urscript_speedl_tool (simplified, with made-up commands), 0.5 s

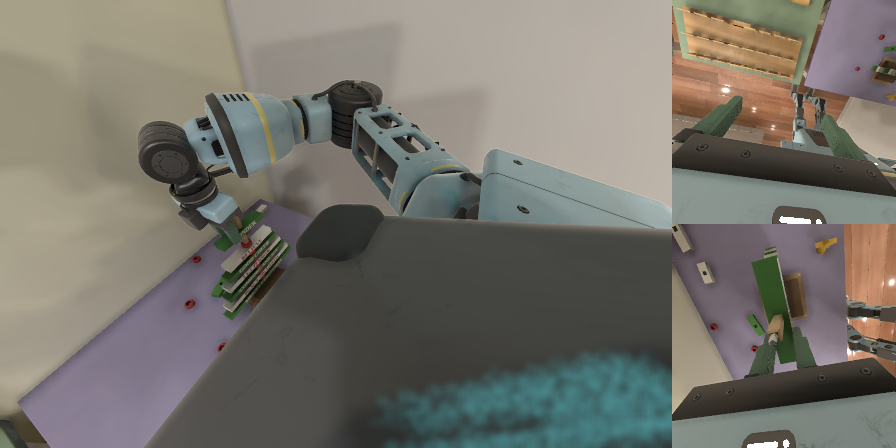R -232 364 330, 7 99 11, 89 -1 -46, 24. L -418 13 -253, 0 100 0, 46 0 89, 110. Base. Head -63 45. Camera 621, 0 71 71, 100 0 0

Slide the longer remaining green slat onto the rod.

right: speedl(in_tool([-0.007, 0.000, 0.060, 0.01, -0.01, 0.00]), a=5)
right: rq_move(227)
left: speedl(in_tool([0.000, 0.000, 0.000, 0.00, 0.00, 0.00]), a=5)
left: rq_move(0)
set_base([0.000, 0.000, 0.000])
set_head([0.00, 0.00])
